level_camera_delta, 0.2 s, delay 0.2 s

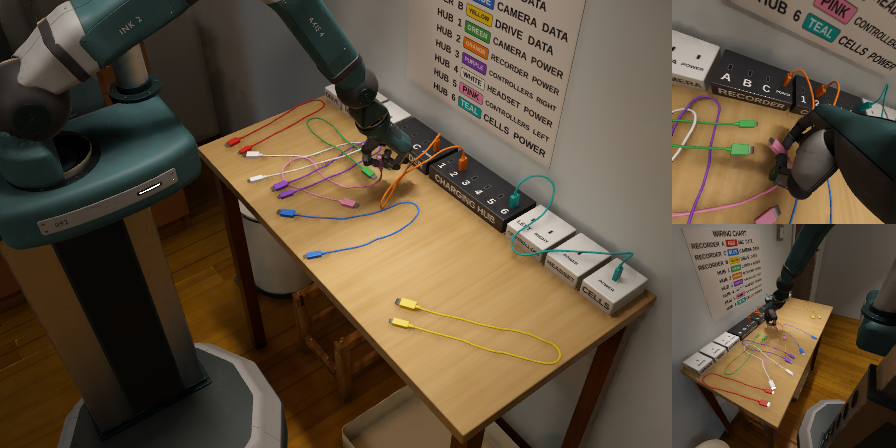R 48 843 1063, -31 94 11, 95 30 13, 2, tips 18 34 106, 19 58 108, 6 45 63. Base. Camera 897, -3 68 73, 100 5 0

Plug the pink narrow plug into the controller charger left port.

R516503496494470481498t501507497i501492496m500499500 B500500500
